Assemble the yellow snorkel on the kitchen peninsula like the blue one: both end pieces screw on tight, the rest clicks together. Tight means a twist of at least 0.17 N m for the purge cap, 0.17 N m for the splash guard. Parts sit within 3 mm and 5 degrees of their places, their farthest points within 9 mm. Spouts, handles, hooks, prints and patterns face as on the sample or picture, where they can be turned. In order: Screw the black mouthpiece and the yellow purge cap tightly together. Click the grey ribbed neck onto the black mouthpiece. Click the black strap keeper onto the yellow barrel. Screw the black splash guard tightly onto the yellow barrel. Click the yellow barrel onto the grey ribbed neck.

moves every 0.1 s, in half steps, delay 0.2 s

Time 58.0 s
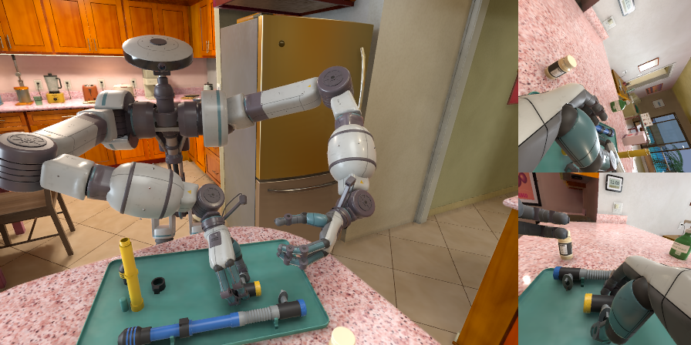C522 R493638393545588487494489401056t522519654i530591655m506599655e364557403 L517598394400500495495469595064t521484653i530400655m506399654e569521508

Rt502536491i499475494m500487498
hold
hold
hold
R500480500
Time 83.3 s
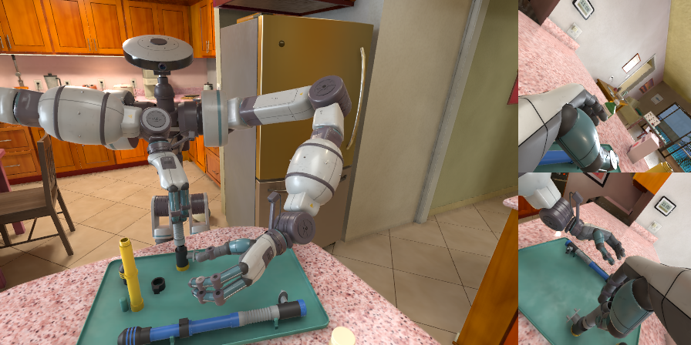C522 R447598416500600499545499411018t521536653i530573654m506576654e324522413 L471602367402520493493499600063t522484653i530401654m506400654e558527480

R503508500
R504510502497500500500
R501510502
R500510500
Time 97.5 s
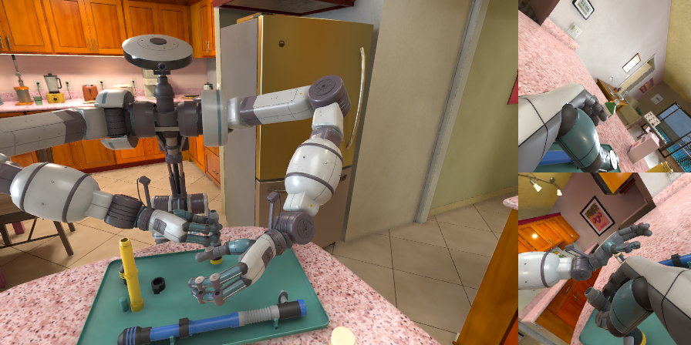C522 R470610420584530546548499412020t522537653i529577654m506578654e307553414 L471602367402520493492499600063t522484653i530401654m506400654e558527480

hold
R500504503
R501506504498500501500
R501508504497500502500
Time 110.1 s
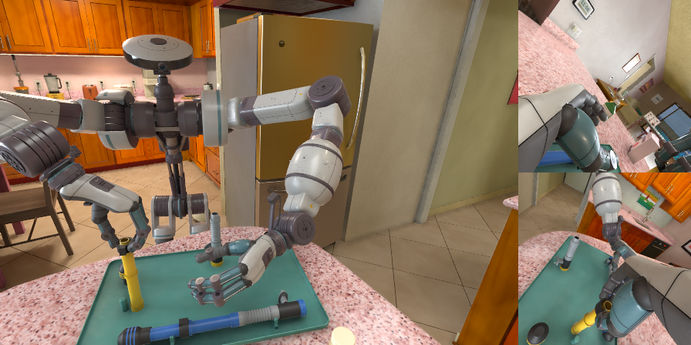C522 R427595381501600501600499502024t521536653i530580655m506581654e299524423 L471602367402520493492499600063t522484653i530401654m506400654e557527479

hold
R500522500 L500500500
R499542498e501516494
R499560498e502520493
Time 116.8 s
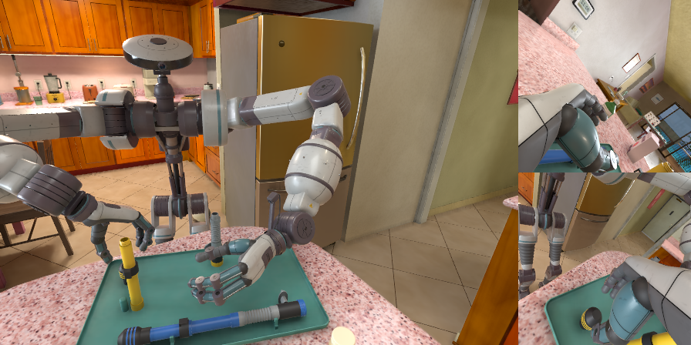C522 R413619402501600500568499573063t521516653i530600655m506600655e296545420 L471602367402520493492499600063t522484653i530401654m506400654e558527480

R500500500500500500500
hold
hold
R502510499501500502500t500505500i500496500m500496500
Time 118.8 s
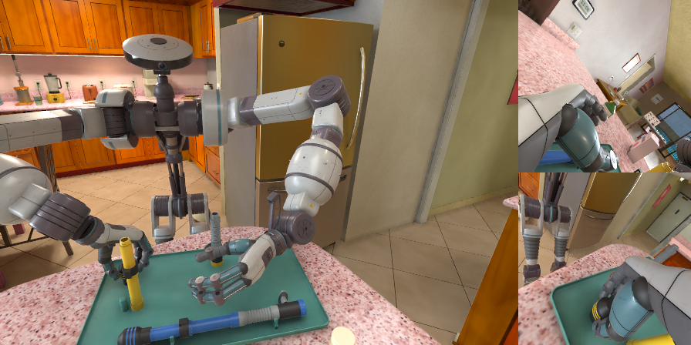C522 R413633402499600501567500574036t521525653i530582655m506581655e299551418 L471602367402520493492499600063t522484653i530401654m506400654e557527479

Rt502527493i500481494m500492497 L500498500
Rt502527493i500480494m501491497
Rt502528493i499479494
Rt503529492
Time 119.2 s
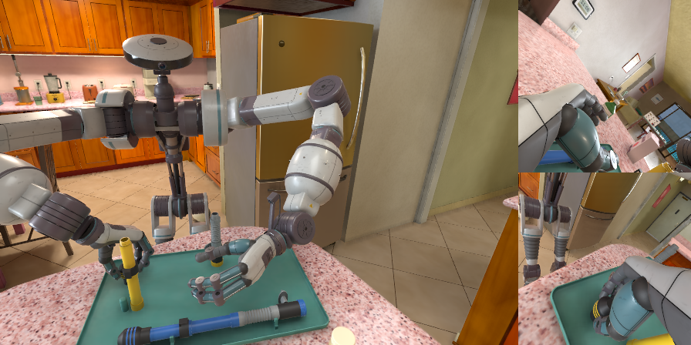C522 R413633402499600501567500574032t521529653i530582655m505582655e299551418 L471602367402520493492499600063t522484653i530401654m506400654e557527479

Ri499479493m500490496
R500488500500498500500t503531491 L487498503500504500500
R500462500500490500500i499478492 L463492508500510500500
R504428495500474500500t504532490e523468490 L432486517500518500500
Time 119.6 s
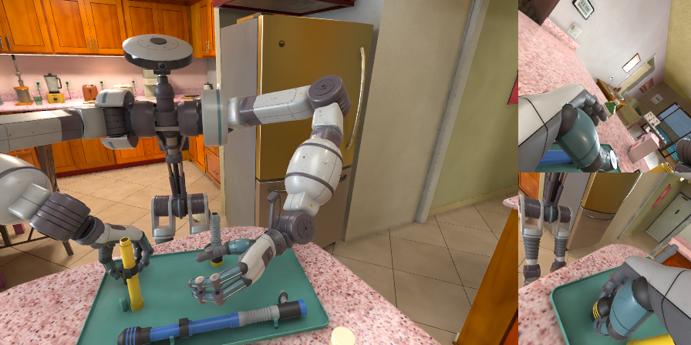C522 R413633402499600501567500574032t521528653i530581655m506581655e299551418 L471602367402520493492499600063t522484653i530401654m506400654e557527479

R507400487500454500500t504534490i499477492m501489496e547454479 L409482522500528500500
R513386480501438502500t504536488i499475491e569450472 L393486525500536497500
R516386478501428502500e582452469 L390492521500538497500e448490442
R516392478500426503500e588452473 L402498520500532500500e461506452
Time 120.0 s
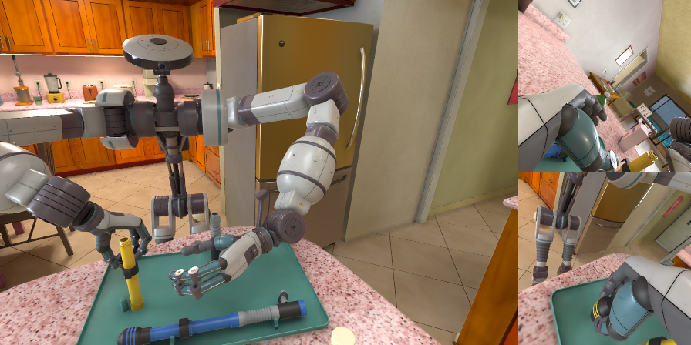C522 R413620401499600500553500585032t521529653i530581655m505581654e303545416 L459600371402520504504499600063t522484653i530401654m506400654e553524474

R517400479500424503500e589454477 L426508519500518500500e476514466
R517398479500424503500e591450480 L453504514
R519392478500426503500e589442487 L480500507500502500500
R522398473498428504500e590418499
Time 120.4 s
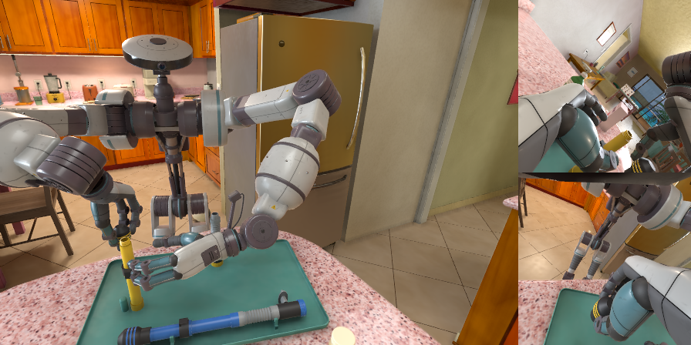C522 R416598396499600500505500600032t521529653i529581655m505581654e319536411 L439599376406521525526499597063t522484653i530401654m506400654e544523463

R524414466497428502500e593394512
R529438455497428502500e601376526
R534472443497428502500e607388531
R533506444497436502500e593428522
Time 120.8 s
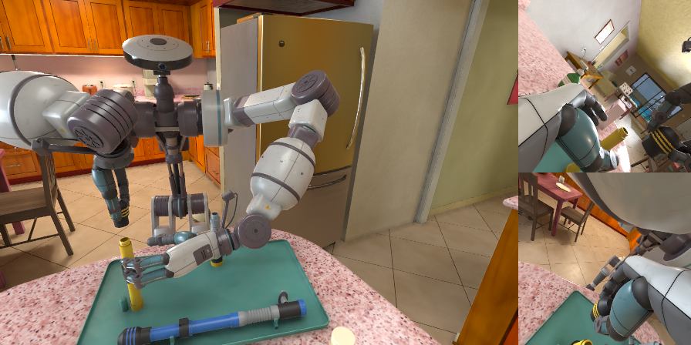C522 R420578391499600499455501589032t521529653i529581655m505581654e336520411 L436599377406521526527499596063t522484653i530401654m506400654e543523463

R523532462497452502500e556478507
R510540480498472501500e525506496
R501524492497488500500
hold
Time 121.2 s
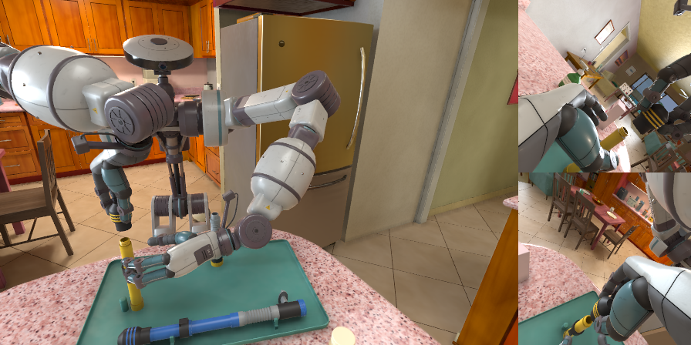C522 R426577381499600498422500562032t521529653i529581655m505581654e353506415 L437600377406521526526499596063t522484653i530401654m506400654e543523462

hold
L501498502
hold
hold
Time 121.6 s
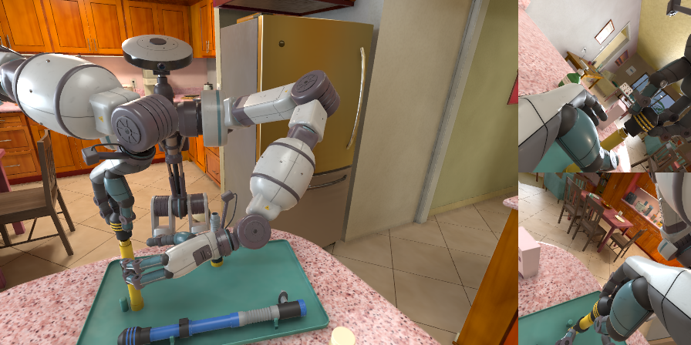C522 R426580380499600497419501558032t521529653i529581655m505581654e354507414 L436599377406521526526499596063t522484653i530401654m506400654e543523463

R500502497 L500502497
L502502499
hold
hold
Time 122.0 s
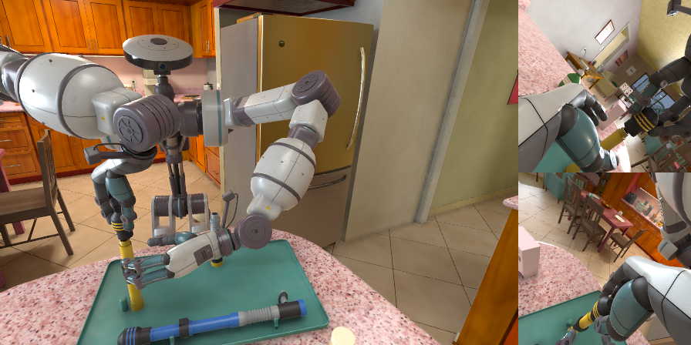C522 R426581380499600497419501558032t521529653i529581655m505581654e354507414 L436599377406521526526499596063t522484653i530401654m506400654e543523463

hold
L485504504t500496500i500501500m500501500
L470506508t500493500i500505500m500505500
L465508510
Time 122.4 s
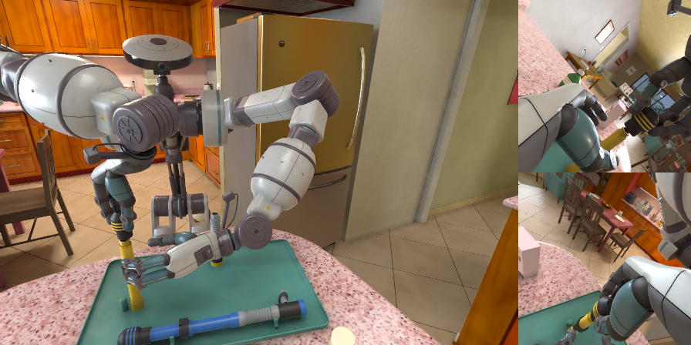C522 R426581380499600497419501558032t521529653i529581655m505581654e354507414 L437600377406521526526499596063t522484653i530401654m506400654e543523463

L469506509t499495500i500505500m500505500
L472506509t499496500i500504500m500505500
L475504507i500504500m500505500
L484504505t500497500i500504500m500505500
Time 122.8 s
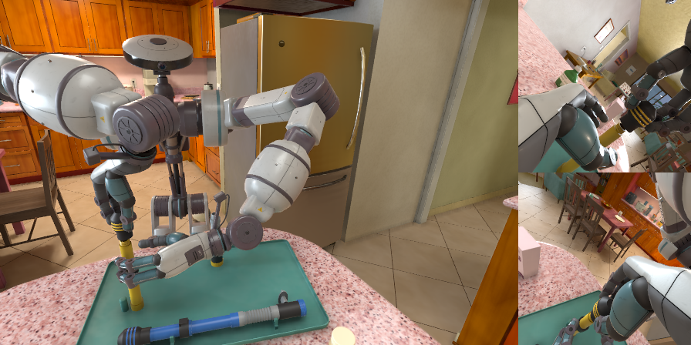C522 R426581380499600497419501558032t521529653i529581655m505581654e354507414 L431601379406521526527499596052t522478653i530405654m506405654e542525461

Lt500496500i500504500m500505500
Lt500496500i500504500m500505500
Lt500496500i500504500m500505500
Lt500496500i500504500m500505500
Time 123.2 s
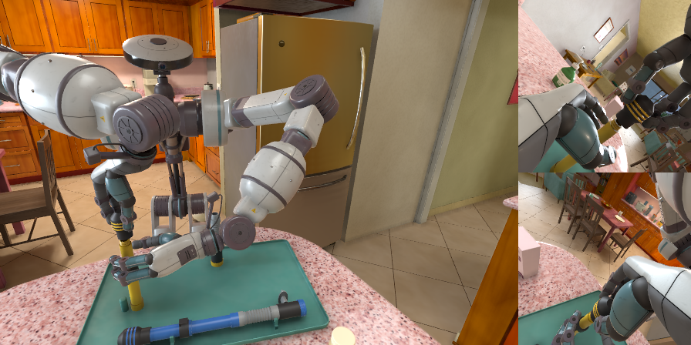C522 R426581380499600497419501558032t521529653i529581655m505581654e354507414 L427602380406521526527499596043t521474653i530410654m506411654e542526460

Lt500496500i500504500m500505500
Lt500495500i500504500m500505500
Lt500495500i500504500m500505500
Lt500495500i500504500m500505500
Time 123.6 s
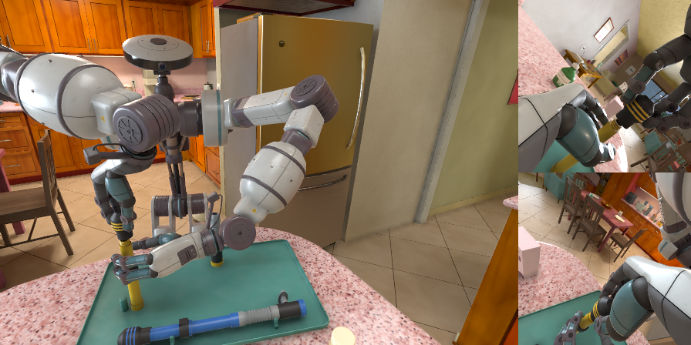C522 R426581380499600497419501558032t521529653i529581655m505581654e354507414 L427602380406521526526499596033t521469653i530415654m506417654e542526460

Lt500495500i500504500m500505500
Lt500498500i500504500m499500500
Lt500500499i500504501m500499500
Li500504500
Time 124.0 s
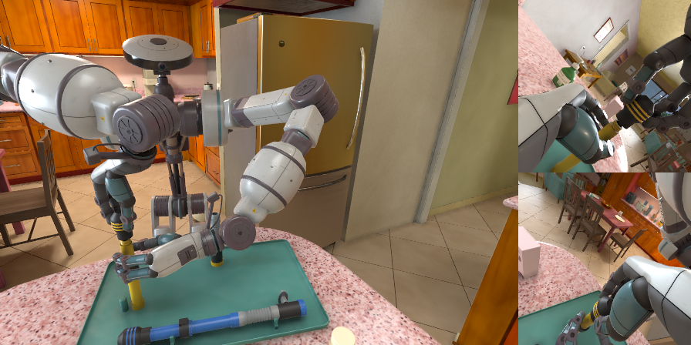C522 R426581380499600497419501558032t521529653i529581655m505581654e354507414 L427602380406521526526499596023t522465654i530420654m506422655e542526460

Li500505500
Lt500499500i500502500m500501500
Lt501486497i500508497m500505498
R500498500 L500498500t503473492i500515494m500509496
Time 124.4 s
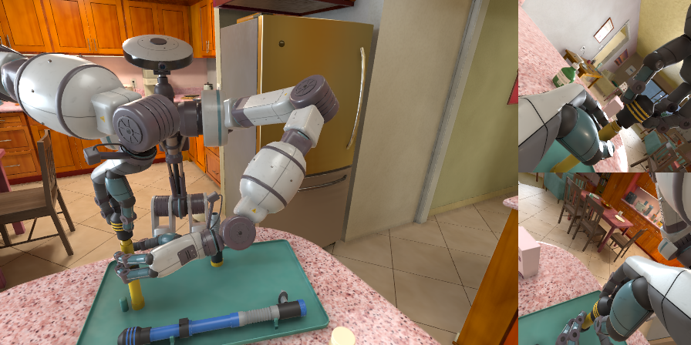C522 R426581380499600497419501558032t521529653i529581655m505581654e354507414 L427602380406521526526499596023t521465653i530424655m506421655e542526460

R498498501 Lt504465487i499521491m501511495
hold
Lm501511496
Li500521492
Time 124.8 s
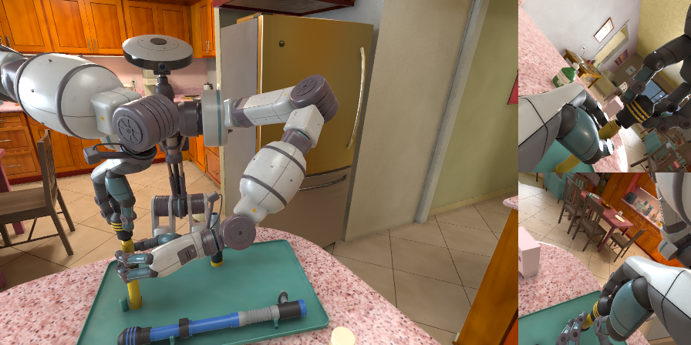C522 R426580380499600497419501558032t521529653i529581655m505581654e354507414 L427601380406521526526499596017t522462653i530426654m506423654e542526460

Lt503468488
R502500499501500502500
R505500496502500506500e520496503
R506502495503500508500e529490505
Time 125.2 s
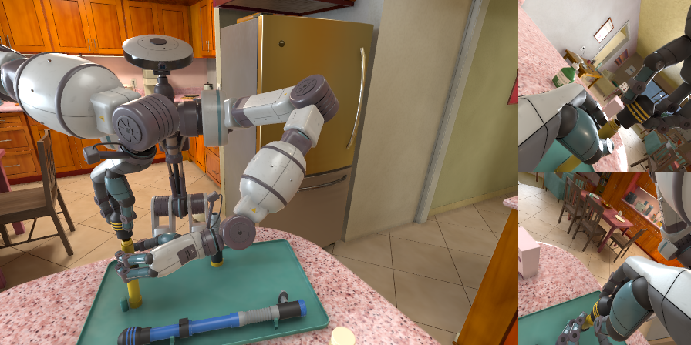C522 R426580380499600497419501558032t521529653i529581655m505581654e354507414 L427601380406521526526499596017t522462652i529426654m506423654e542526460

R508502497503500508500e535482509 L500500500
R508504497503500508500e537482509 L500500500
R508504497502500509500e539482511
R505502496502500506500e532486508
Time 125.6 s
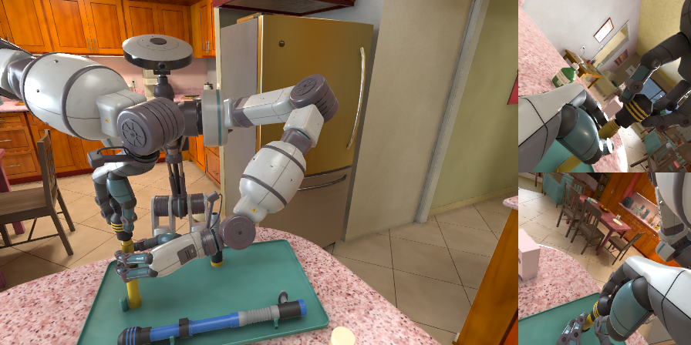C522 R427581379495600499419496558032t521529653i529581655m505581654e359505415 L427601380406521526527499596017t522462653i530426654m506423654e542526460

Re515494503
hold
R500500500
hold
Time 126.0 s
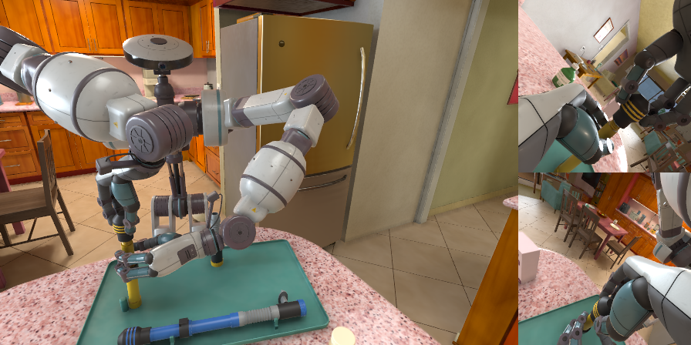C522 R428581379490600501419492558032t521529653i529581655m505581654e364503417 L427601380406521526527499596017t522462653i530426654m506423654e541526460

R501500502498500501500 L500502500
R501502502497500502500 L501506502
R501504502 L500508500
R500510500498500501500 L500506500
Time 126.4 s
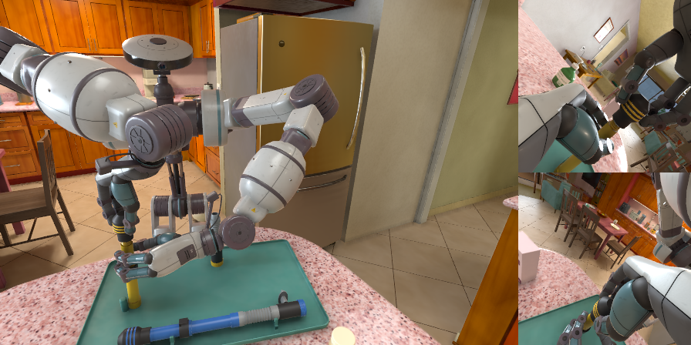C522 R428581379490600501419492558032t521529653i529581655m505581654e364503417 L427601379406521526526499596017t522462653i530426654m506423654e541526460

R498516501
R497518500
R499512498500508500500e502502499
R502504499498522501500e504502499
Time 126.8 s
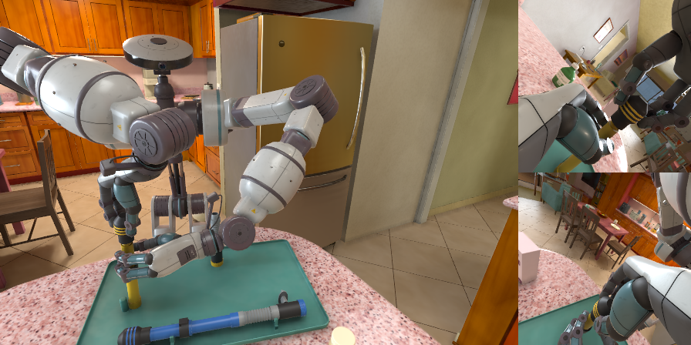C522 R428583379489599499419492558032t521529653i529581655m505581654e365503416 L427602380406521526527499596017t522462653i530426654m506423654e541526460

R502506499497544502500e489524489
R500506500497564502500
R498504497497576502500
R498504497497580502500e454538483
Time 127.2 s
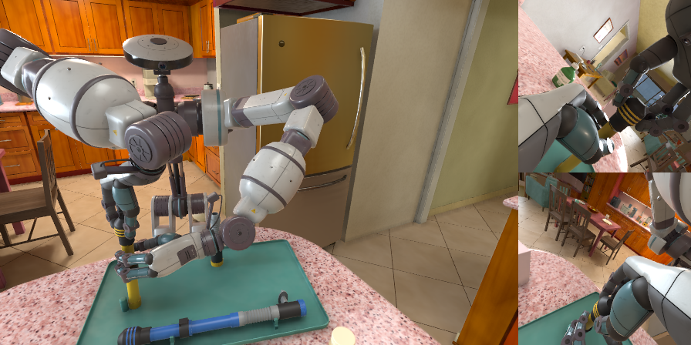C522 R428584380488599499429492570032t521529653i529581655m505581654e364505415 L427602380406521526527500596017t522462653i530426654m506423654e541526460

R499504498496582501500
R500504500497582500500
R500504500497582500500e427522493
R500504500498582501500e413538492
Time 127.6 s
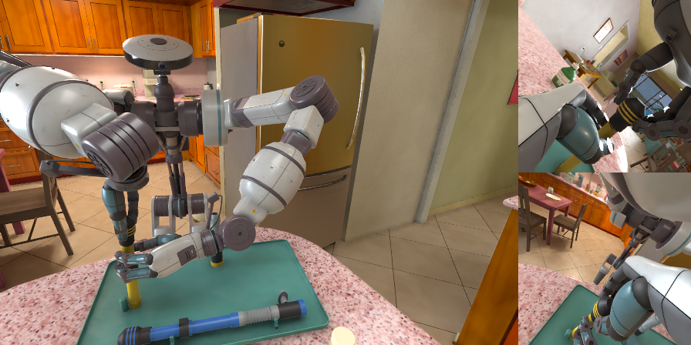C522 R428584380487599502476495597032t520529653i529581655m505581654e356512412 L427602380406521526527500596017t523462653i530426654m506423654e542526460

R500504500497582502500e401550493
R499504498496582501500e394564496
R499504498497584500500e390568501
R499504498497584500500
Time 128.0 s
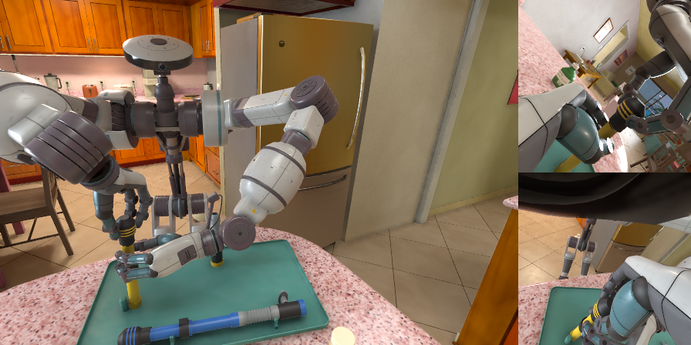C522 R428584381488599506525498597032t520529653i529581655m505581654e340518411 L427602380406521526527500596017t523462653i530426654m506423654e542526460

R500504500497582500500
R503502500496582501500e418472535
R504502499496582501500
R503502498494582499500e433452544
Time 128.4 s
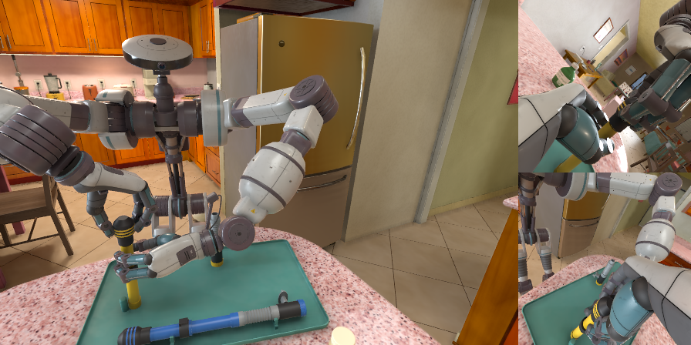C522 R428584381490599508578503562032t520529653i529581655m505581654e321524413 L427602380406521526527499596017t523462653i530426654m506423654e542526460

R500502497494582499500
R499502498494582499500e459424552
R502502499494580499500 Lt501468488i500520492
R503502498494578499500e508384559
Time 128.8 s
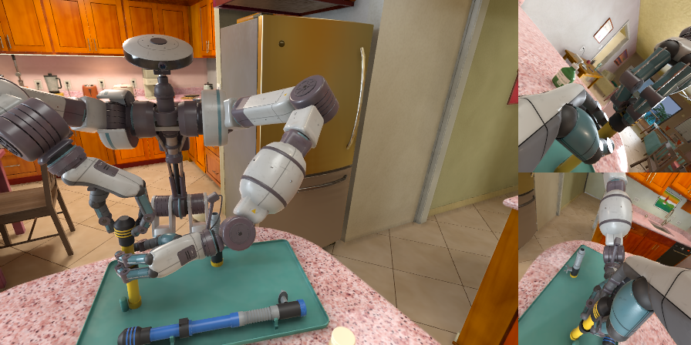C522 R429584380493599509599506510032t520529653i529581655m505581654e309515421 L427602380406521526527500596017t523462653i530426654m506423654e542526460

R504502499496576501500
R504502499494574502500
R504502499494570502500e612344583
R503500498493564500500e622362583
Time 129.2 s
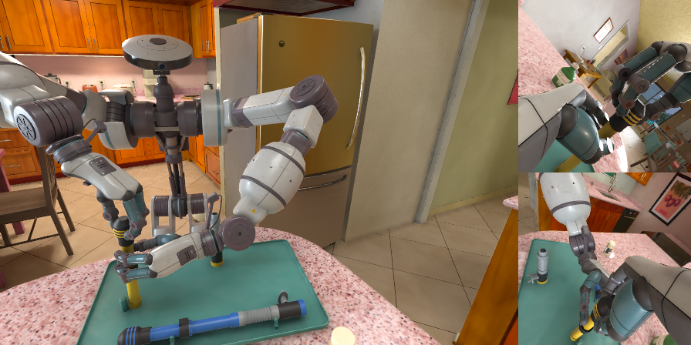C522 R429585380497600509590506456032t520529653i529581655m505581654e310493433 L427602380406521526527499596017t523462653i531426654m506423654e542526460

R500500497494558502500e595408561
R499500496496554501500e567448537
R498500494496558501500e551468521
R498502494494564502500e538490501
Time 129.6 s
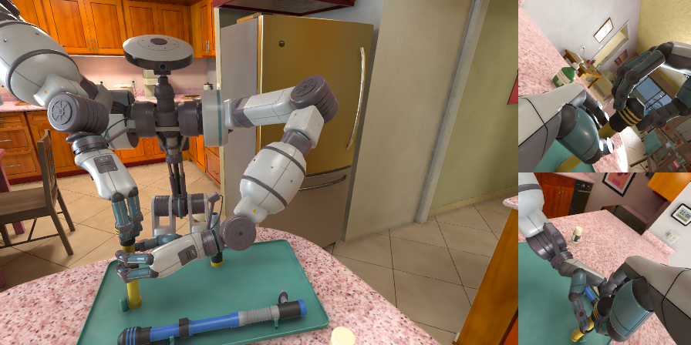C522 R430585380499600506561505421032t520529653i529581655m505581654e329468447 L427602380406521526527499596017t522461653i531426654m506423654e542526460

R500502497494572502500e523514477
R502502499494576502500e514536456
R500502497494580502500e518552441
R499502496495582504500e522562433
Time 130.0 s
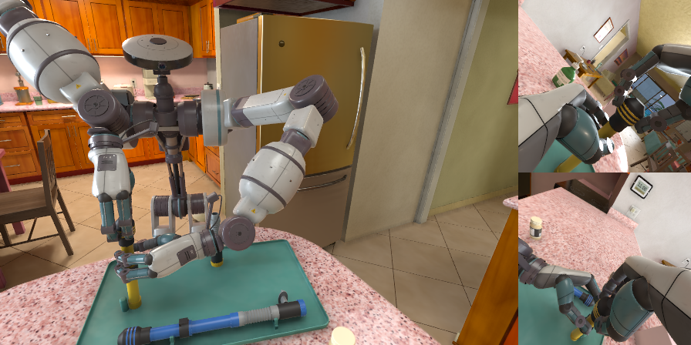C522 R429585379500600503522503402032t520529653i529581655m505581654e337466447 L427602380406521526527499596016t522461653i531426654m506423654e541526460

R500502497495568504500e522558440
R502502499497548502500e516546455
R500500500498532501500e514534469
R500500500500528503500e516530472
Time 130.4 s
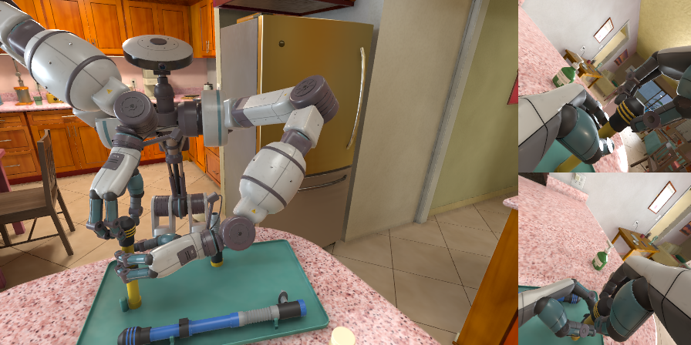C522 R429585379499600500469499405032t520529653i529581655m505581654e339477435 L427602379406521526526499596017t523461653i531426654m506423654e542526460

R500502500500526503500e515530473
R500502497498528501500
R499506498498540501500
R500500500497560502500
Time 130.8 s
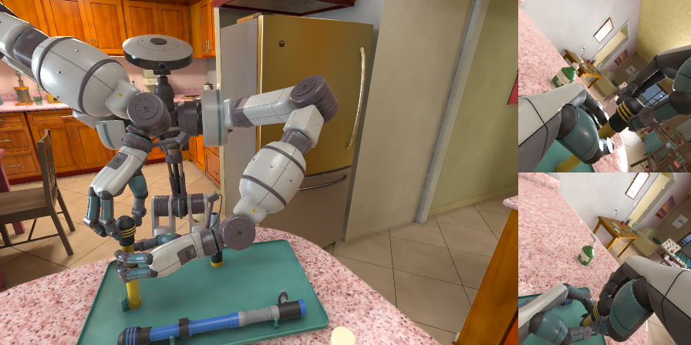C522 R429584379498600499451498413032t520529653i529581655m505581654e342483430 L427602380406522526527499596017t522462653i531426654m506423654e542526460

R502502499497576502500
R502502499495582504500e570524479
R502500499495582504500
R499500498497580502500
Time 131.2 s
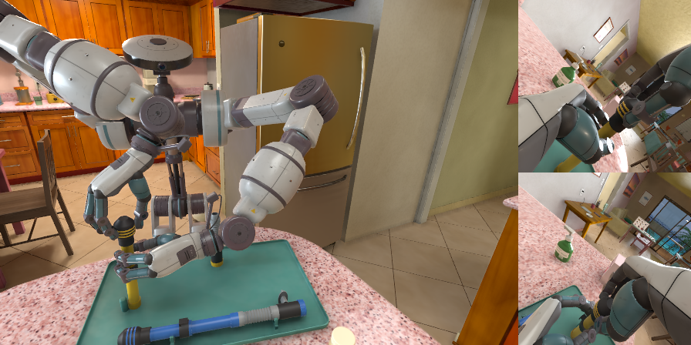C522 R428585379497600497421496439032t520529653i529581655m505581654e352485427 L427602380406522526527499596016t522461653i531426654m506423654e542526460

R497500500497570502500
R498500501500556503500
R500500500500536503500t505536489i500474491m501490497e525510496
R502500499500516500500
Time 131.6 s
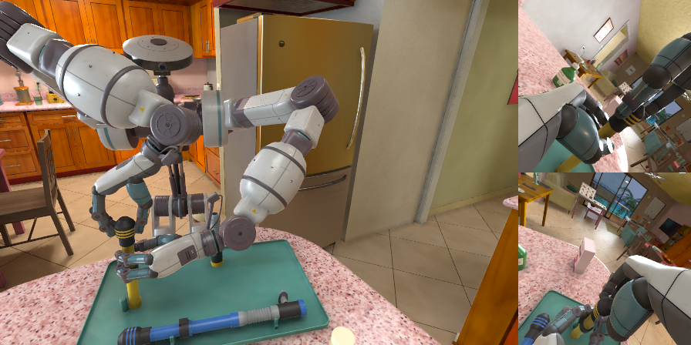C522 R428585379493600496401493489032t520529653i529581655m505581654e363490424 L427602380406521526527499596016t523461653i531426654m507423654e542526460

hold
hold
Rt505534490i499476491
R500500500500498500500t502517497i499488497m500495499
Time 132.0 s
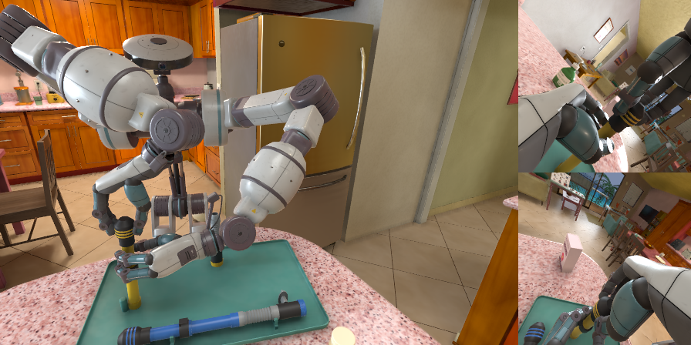C522 R428585379492600497400492506032t520529653i531581655m506582655e366492423 L427602380406521526527499596016t522461653i531426654m506423654e541526460

Rt500499500i499500500m500499500
R502500499500496500500i499501500m500501500
R500502497500492500500i500501500
R500502497502478499500t500500499m500501500
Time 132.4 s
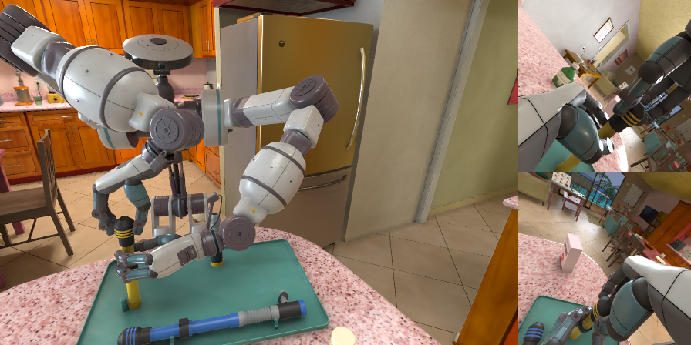C522 R428585379492600497400492505033t520528653i531581655m506582655e366492423 L427602380406521526527499596016t522461653i531426654m506423654e541526460

R502500499503458498500t500499500i500501500m500501500
R502500499504432499500t500496499i500505499m500506499e461478512
R500500500506412498500t501494500i500511499m500510499
R500500500506402498500t501496500i499509499e421480513
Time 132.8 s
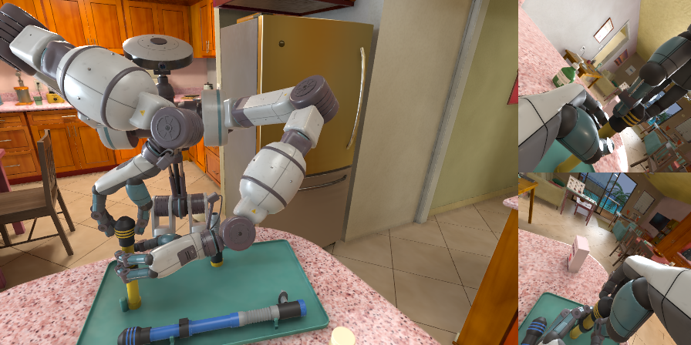C522 R428585379493600498401492489037t520526653i531583656m506584655e363491423 L427602379406521526526499596016t522461653i531426654m506423654e542526460

R502500499505400496500t501500501i499505500m500504500
R502502499505400496500i499500500e397496511
R500500500506400495500m500499500
R500498500506400495500i500499500e379520510
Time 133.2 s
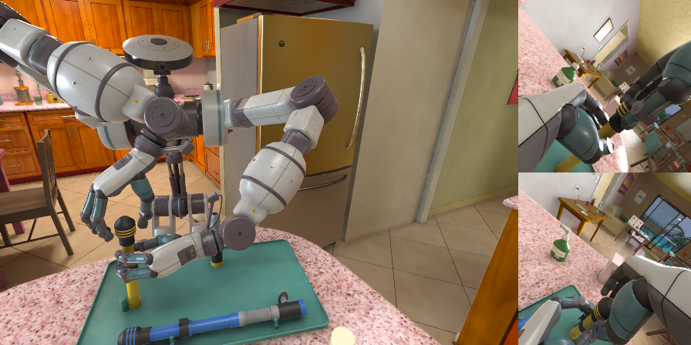C522 R429585379495600498428495431051t521522653i530593654m506593654e349487426 L427602380406521526526499596017t522461653i531426654m506423654e542526460

R498502501508400497500t500501500
R500502500506400495500e375546508
R499500498508400494500
R499500498508408494500e405558505
